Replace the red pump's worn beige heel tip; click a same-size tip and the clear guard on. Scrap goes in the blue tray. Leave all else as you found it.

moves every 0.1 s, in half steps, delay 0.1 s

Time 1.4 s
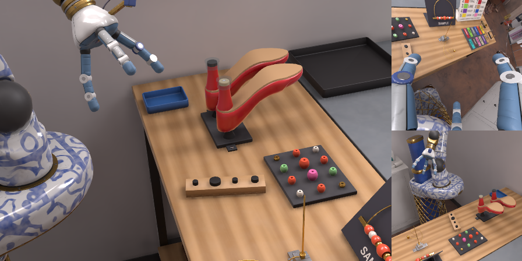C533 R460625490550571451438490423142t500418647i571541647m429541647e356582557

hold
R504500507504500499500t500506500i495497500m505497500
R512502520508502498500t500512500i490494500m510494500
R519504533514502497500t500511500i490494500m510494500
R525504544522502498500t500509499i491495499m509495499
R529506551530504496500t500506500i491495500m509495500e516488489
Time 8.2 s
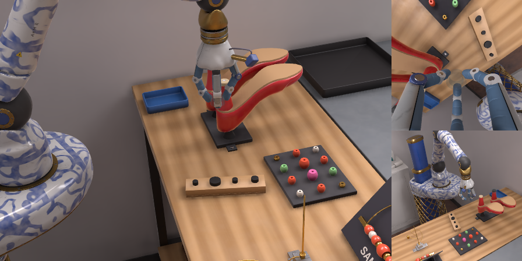C533 R501674547500600500413500450026t500478645i517510645m482512646e427580532

R495600476t500529483i468481475m534476471e535520493
R497600484i468481476e542526494
R498592492
R499582496
R500562498
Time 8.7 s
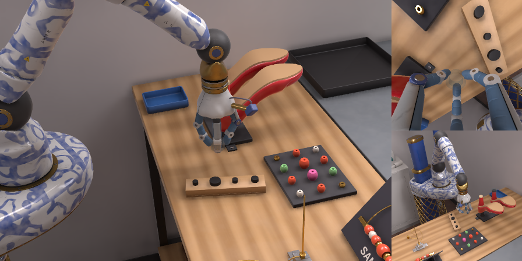C533 R499700541499600500413499450026t500478645i516510645m481511646e437586531

R500542500500502498500
R500526500t500526485i472483480m532478474
R500516500t500521490i479487487m526481482
R500508500
Rt500522489i478487486m527480481
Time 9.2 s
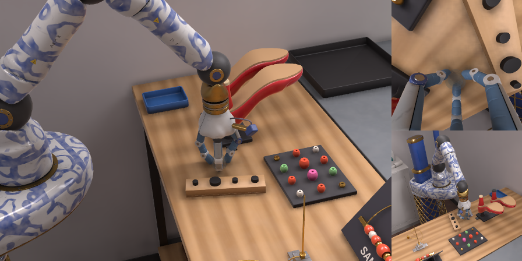C533 R499711541500600500413500451026t500478645i516510645m481511646e443590532

Rt500525486i474485482m530479476
Rt500528484i471483479m533477473
Rt500523488i476486484m528481480
R500502500t500508497i491495496m510493495
R500500500t500499500i501500500m500500501
Rt500499500i501501500m499500500
Rt500498500i501501500m499500500
Rt500498500i501501500m499501500
R498498500t500495500i506503500m495503500
R498490500t500494500i507504501m494503500
R500478500t500496500i506503501m495503500
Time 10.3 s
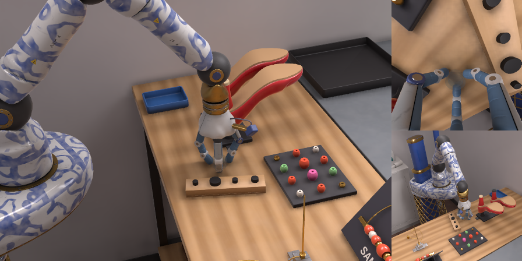C533 R499711541500600500413500451034t500473646i520512645m478513647e442590532

R500460500i504502501m498501500
R500444500
R501422504
R502406508
R501396516
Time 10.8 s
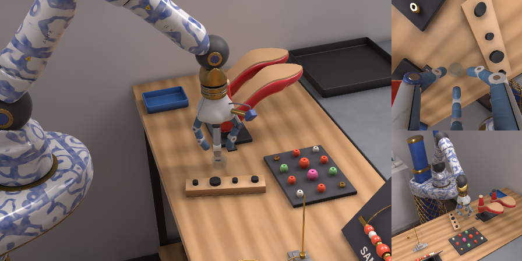C533 R499699541500600500413500451045t500469646i526515646m473515647e436585532

R503394524500498502500
R507398535
R512406549
R515420566
R516440580
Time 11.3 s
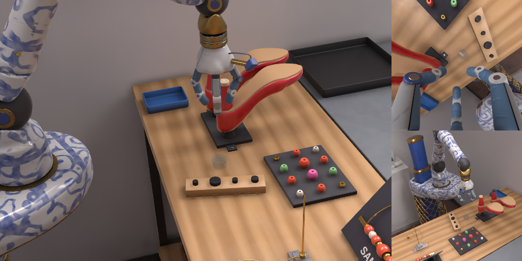C533 R501671549500600500413500450045t500469646i526515646m473515647e427579533

R519472582
R517500574
R512524549
R505536524
R502534508
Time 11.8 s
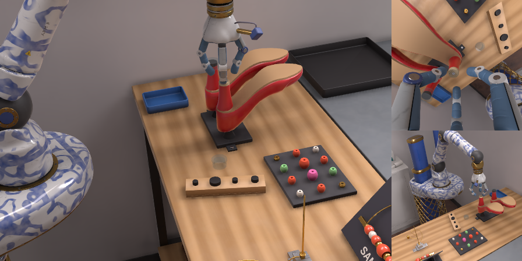C533 R505666568500600499413499450045t500469646i526515646m473515647e431583541

R500528502e509504494
R500516500
hold
hold
hold
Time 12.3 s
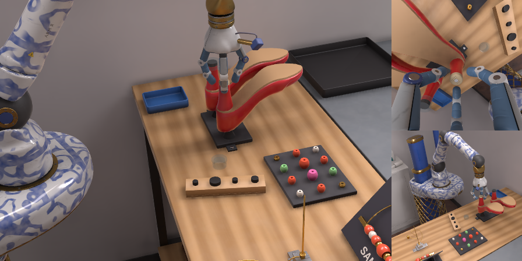C533 R506672569500600500413500450045t500469646i526515646m473515647e433584540

Rt500502500i498498500m502499500
Rt500507500i493496500m507496500
R500502500t500511500i490494500m510494500
Rt500511500i490494500m511494500
Rt500506501i496498500m505497500
Rt500511495i485491492m515492492
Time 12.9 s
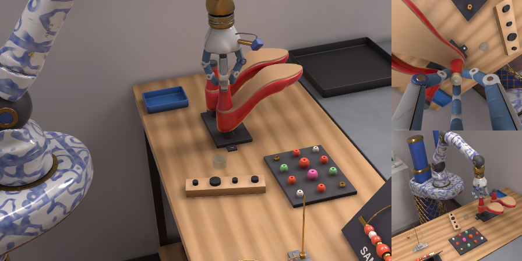C533 R506672569500600500413500450023t500480647i517510647m483510647e433584540

Rt500527483i467481473m533481473
Rt500539468i456474450m544474450
Rt500539467i456474447m545474447
Ri456475448
Ri456475449
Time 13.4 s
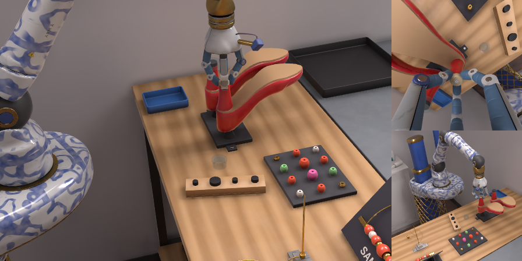C533 R506672569500600500413500450017t500484644i514508645m485509645e433584540

Rt500537469
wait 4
R498496498
R498494498
R498490498
R498482498
R498476498
R498470498
R498470498
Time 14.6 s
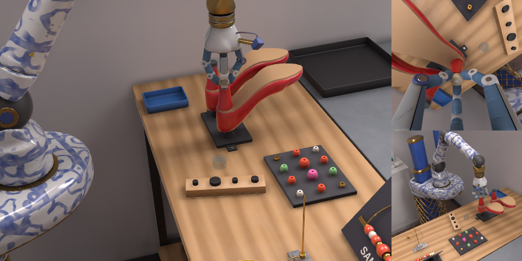C533 R506671569500600500413499450017t500484644i514508645m485509645e433584540

R500486500
hold
hold
hold
R500484500502500500500t500533475i459476456m541474455
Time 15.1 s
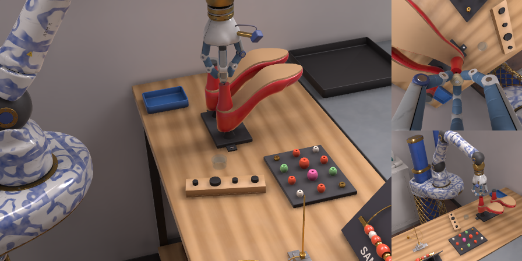C533 R506667569500600500413500450017t500484644i514509645m485510645e432583540

R496468503504498497500t500528481i463478465m537476464
R485458515505494493500t500524485i467481473m533478472
R470462533508492488500t500519489i473485480m527482479
R454478554513488483500t500516492i477488485m523485484
R443498569518484480500t500515493i479489487m522486486
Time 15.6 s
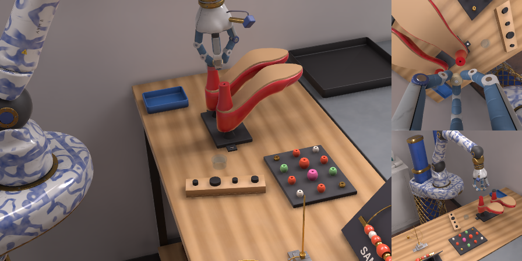C533 R502659574506600505416508446018t500482644i514508645m484508645e426580539

R437514572522480477500t500514493i481490488m521488487
R439524570521480475500t500514494i482491490m520489488
R440534567521480473500t500513494i483491490m519489489
R443542569521480475500i484492491m518489489
R443548569522480477500
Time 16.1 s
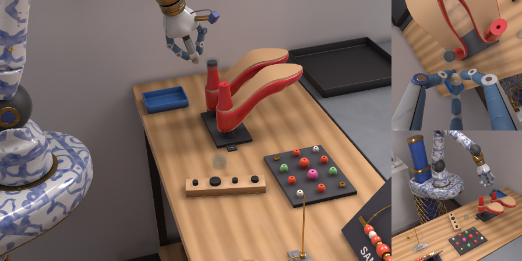C533 R486665593525593526432537437019t500481645i514508645m484508646e409573536

R441556569522482477500m517490490
R443564569515488483500t500513494
R445570568510492490500i485493491
R450578565e521518561
R454584556i485493492m517491490e519524576
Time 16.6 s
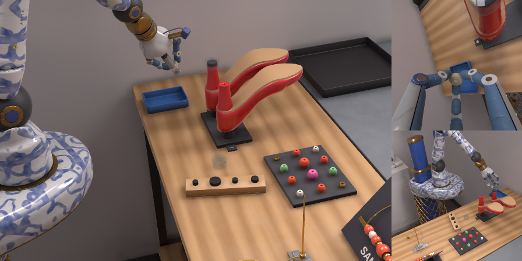C533 R471681612535584542447555435020t500481645i514508645m484508646e408573540

R466586544
R479580527
R489562515
R495540505e537520513
R500520500
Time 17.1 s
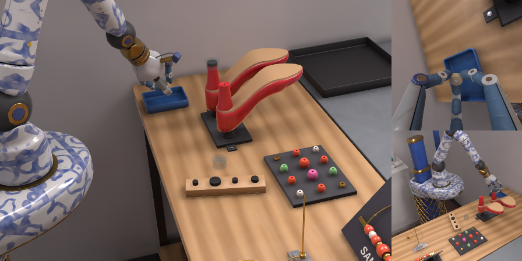C533 R465701621535584542447555435020t500481645i514508645m484508646e416580556

hold
hold
hold
hold
hold
R495512513t500506497i492496496m509495495
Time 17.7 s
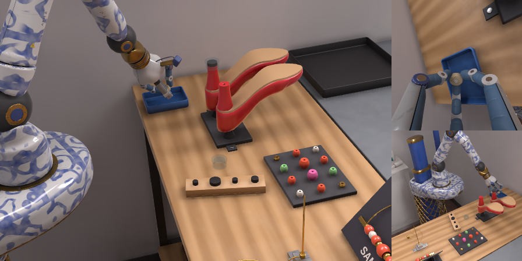C533 R465702620535584542447555435020t500481645i514508645m484508646e419581556

R493522526t500499500i499500500m501500500
R494522522i501500500m499500500
R497514507t500499500i501501500m499501500e517510505
R498508500t500498500i502501500m499501500e516506497
R500500500t500497500i502501500m498501500e505502497
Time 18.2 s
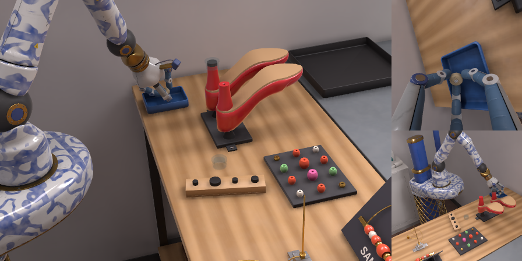C533 R464707624535584542447555435024t500479646i516509646m482510646e421584560

R500488500t500494500i506503500m495503500e491494496
R500476498i506503500e480488492
R498462500t500497501i505503501e467480488
R500454500m498502501e457478488
R500454500
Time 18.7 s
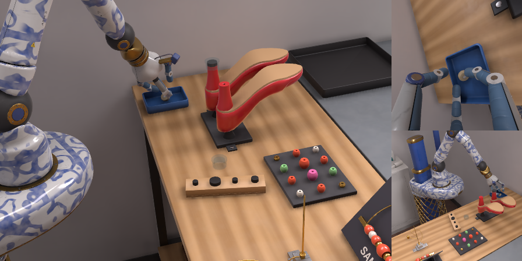C533 R464701624535584542447555435037t500473646i523513646m477512646e418582558

R500462500
R500478500
R500492500
hold
hold
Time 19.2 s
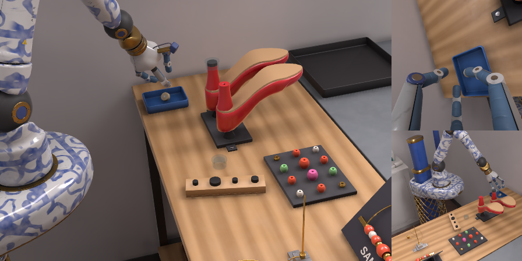C533 R464694624535584542447555435038t500473647i523513647m476514647e410579557

Rt500497501i503502501m498501501
Rt500484504i514508504m487508503
Rt500465504i531518504m470518504
Rt500456500i540523500m460523500
Rt500463496i533520496m466519496
Rm480511495
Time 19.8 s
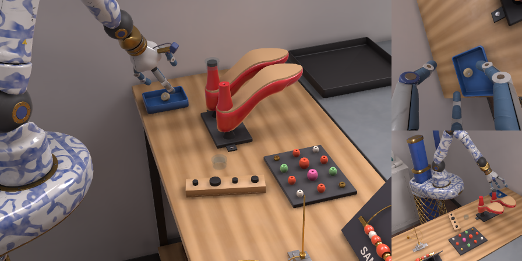C533 R464694624535584542447555435104t500439651i552530652m449530652e410579557

Ri508505497
hold
hold
hold
R498488490500502500500t500508500i496497500m505498500
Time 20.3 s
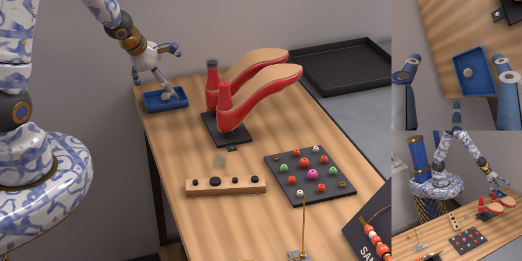C533 R464694624535584542447555435142t500418647i570541647m429541647e410579557

R497478476498504500500t500512500i491494500m510495500
R498476449496506499500t500511499i491495499m509495499
R501480424493510495500t500508499i492495499m508495499
R505486405491514494500t500506499i491495499m509495499
R507494394489516494500t500505500i490494500m510494500
